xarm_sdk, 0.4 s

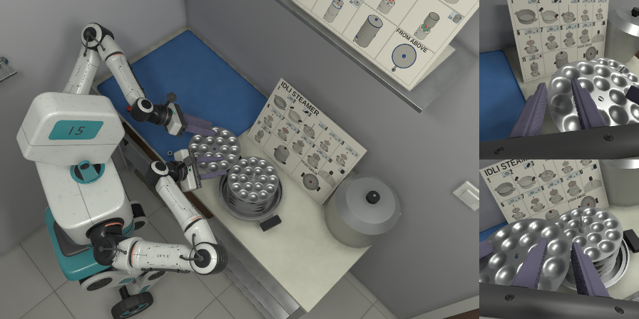R 464 -109 1083, 84 2 -55, -18 -93 -32, 39. L 493 40 1085, 79 -30 -54, -13 -94 32, 39. Base. Camera 153 -692 2394, 26 39 -88, 89 -45 6
right.set_servo_cartesian([464.5, -108.7, 1083.4, -149.7, -50.8, -35.3])
right.set_gripper_position(259)
left.set_servo_cartesian([493.4, 40.1, 1084.6, 149.2, -51.0, 16.7])
left.set_gripper_position(261)
base.move(0.0, 0.0, 0.0)

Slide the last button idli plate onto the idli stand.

right.set_servo_cartesian([493.9, -140.1, 1083.0, -147.7, -50.5, -35.7])
right.set_gripper_position(249)
left.set_servo_cartesian([518.2, -8.9, 1083.9, 147.5, -50.5, 16.4])
left.set_gripper_position(251)
